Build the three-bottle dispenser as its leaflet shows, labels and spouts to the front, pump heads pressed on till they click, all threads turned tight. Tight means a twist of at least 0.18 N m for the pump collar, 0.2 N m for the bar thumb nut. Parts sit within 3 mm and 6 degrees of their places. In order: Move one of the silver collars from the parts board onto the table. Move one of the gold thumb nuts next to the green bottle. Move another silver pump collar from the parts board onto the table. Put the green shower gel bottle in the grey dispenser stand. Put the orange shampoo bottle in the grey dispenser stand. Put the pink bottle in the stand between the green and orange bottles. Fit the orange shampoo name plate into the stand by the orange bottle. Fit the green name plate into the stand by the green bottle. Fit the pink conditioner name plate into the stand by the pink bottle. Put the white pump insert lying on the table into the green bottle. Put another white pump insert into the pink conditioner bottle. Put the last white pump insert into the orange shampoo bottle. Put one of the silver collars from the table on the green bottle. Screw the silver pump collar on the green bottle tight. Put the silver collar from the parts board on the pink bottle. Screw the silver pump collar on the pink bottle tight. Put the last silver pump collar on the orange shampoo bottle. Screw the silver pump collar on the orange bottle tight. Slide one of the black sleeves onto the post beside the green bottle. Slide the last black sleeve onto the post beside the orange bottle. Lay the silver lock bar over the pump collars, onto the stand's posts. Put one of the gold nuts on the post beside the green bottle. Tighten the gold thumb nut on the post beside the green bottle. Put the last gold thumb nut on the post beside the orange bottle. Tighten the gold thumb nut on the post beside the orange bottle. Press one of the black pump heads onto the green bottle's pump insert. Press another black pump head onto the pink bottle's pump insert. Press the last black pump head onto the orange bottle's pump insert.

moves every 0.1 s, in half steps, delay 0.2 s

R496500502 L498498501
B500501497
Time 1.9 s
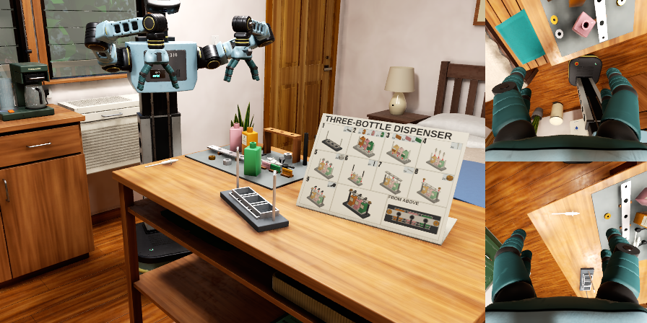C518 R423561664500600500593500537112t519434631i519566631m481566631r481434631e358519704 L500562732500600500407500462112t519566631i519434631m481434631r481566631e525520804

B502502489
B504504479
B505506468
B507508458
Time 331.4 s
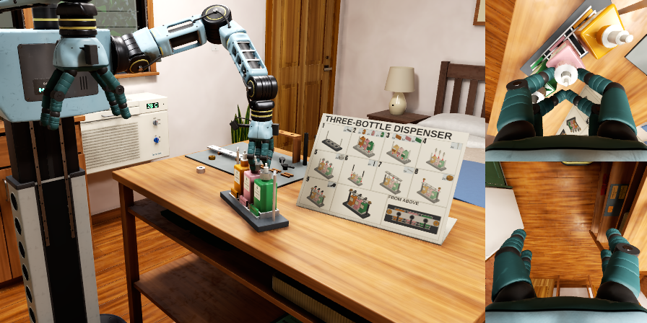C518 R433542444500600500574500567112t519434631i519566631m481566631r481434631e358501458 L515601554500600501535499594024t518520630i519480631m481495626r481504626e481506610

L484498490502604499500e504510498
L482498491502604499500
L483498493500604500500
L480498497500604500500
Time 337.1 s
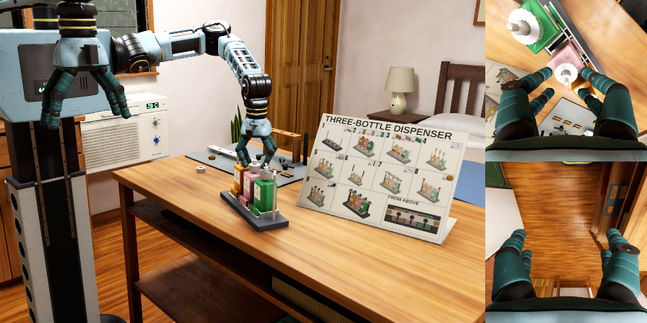C518 R433542444500600500574500567112t519434631i519566631m481566631r481434631e358501458 L511601560501600500402501518039t519528631i519473631m481473631r481527631e479516623

L478498491500362500500
L479498486500362500500
L482498482500362500500
L485498481499362498500e507488478
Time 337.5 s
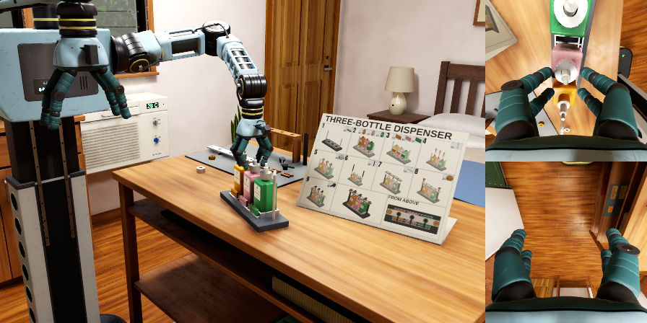C518 R433542444500600500574500567112t519434631i519566631m481566631r481434631e358501458 L508601560500600500416500445039t519528631i519473631m481473631r481527631e479516624

L490500480499362498500
L494502480499370498500
L495502487500406500500
L496502493500446500500
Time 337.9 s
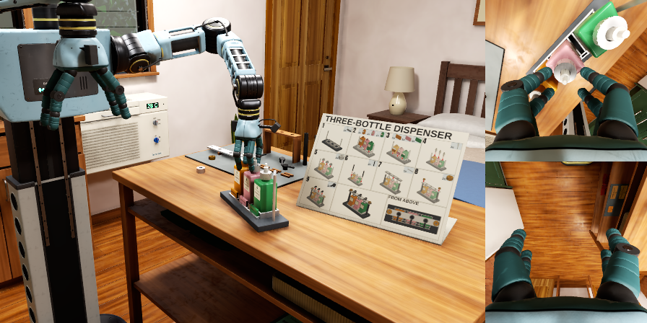C518 R433542444500600500574500567112t519434631i519566631m481566631r481434631e358501458 L506601556500600500477500403039t519528631i519473631m481473631r481527631e480514621

L496500497
hold
hold
hold
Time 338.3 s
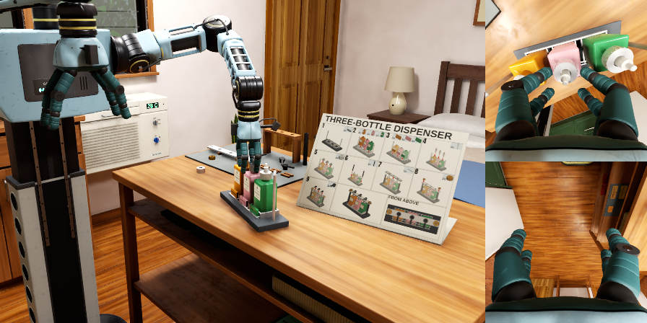C518 R433542444500600500574500567112t519434631i519566631m481566631r481434631e358501458 L506602555500600501518501402039t519528631i519473631m481473631r481527631e480513619

hold
L498498501
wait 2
Lt500488500i500512500m500512500r500488500
hold
Lt500494500i500506500m500506500r500494500
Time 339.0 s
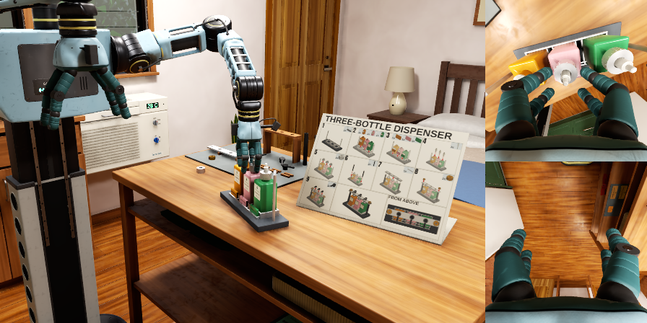C518 R433542444500600500574500567112t519434631i519566631m481566631r481434631e358501458 L506602555500600501518500402039t519527631i519473631m481473631r481527632e480513619

Lt500492496i500514495m500512495r500488495
Lt500481491i500531485m500526486r500474486
Lt500473485i500541474m500536476r500464475
Lt500472485i500542473r500471479
